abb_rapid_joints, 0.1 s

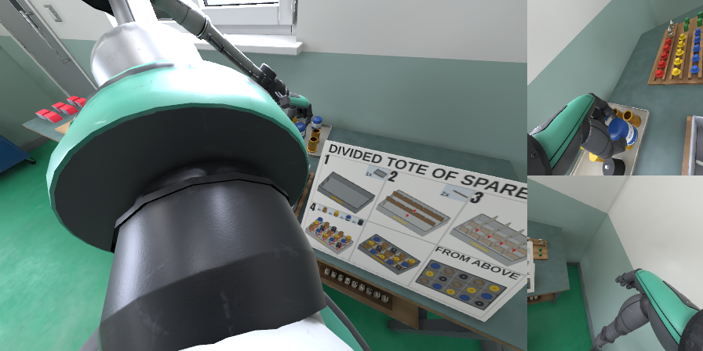R joints 10 124 32 102 117 -79 28, 418 -310 527, 0 0 -100, 100 0 0, 96, tips 15 -12 123, 21 106 124, 4 106 125, -13 107 122, -28 104 102. L joints 23 127 -64 110 20 12 87, 343 565 144, 11 1 -99, -99 -3 -11, 23, tips 15 -20 124, 15 -72 125, 6 -45 63, -10 -42 56, -22 -41 51. Torso joints 281. Base. Head 71 48. Camera 62 74 532, 15 63 -76, 94 -33 -8
T_ROB_R: MoveAbsJ [9.8,123.9,31.7,102.3,116.6,-79.3,28.0], vmax, fine, tool0;
T_ROB_R: g_MoveTo 96.0;
T_ROB_R: Set_thumb [15.0,-12.0,123.1];
T_ROB_R: Set_index [21.1,105.6,124.2];
T_ROB_R: Set_middle [4.0,106.3,125.3];
T_ROB_R: Set_ring [-12.5,106.7,121.6];
T_ROB_R: Set_little [-28.1,104.4,102.2];
T_ROB_L: MoveAbsJ [22.6,126.8,-64.2,110.3,19.8,11.5,87.0], vmax, fine, tool0;
T_ROB_L: g_MoveTo 23.5;
T_ROB_L: Set_thumb [15.2,-20.1,124.1];
T_ROB_L: Set_index [15.1,-72.3,125.1];
T_ROB_L: Set_middle [6.4,-44.8,62.7];
T_ROB_L: Set_ring [-9.8,-42.1,56.2];
T_ROB_L: Set_little [-21.7,-41.1,51.2];
Set_torso [281.3];
Set_base [0.0,0.0,0.0];
Set_head [70.7,48.4];

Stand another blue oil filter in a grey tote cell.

T_ROB_R: Set_thumb [14.9,-12.0,123.1];
T_ROB_L: MoveAbsJ [25.6,129.1,-67.2,114.4,16.5,17.7,81.7], vmax, fine, tool0;
T_ROB_L: g_MoveTo 8.3;
T_ROB_L: Set_thumb [16.0,-31.9,122.1];
T_ROB_L: Set_index [16.2,-61.9,123.0];
T_ROB_L: Set_middle [6.5,-44.8,62.6];
T_ROB_L: Set_ring [-9.9,-42.3,55.9];
T_ROB_L: Set_little [-21.2,-40.6,51.3];
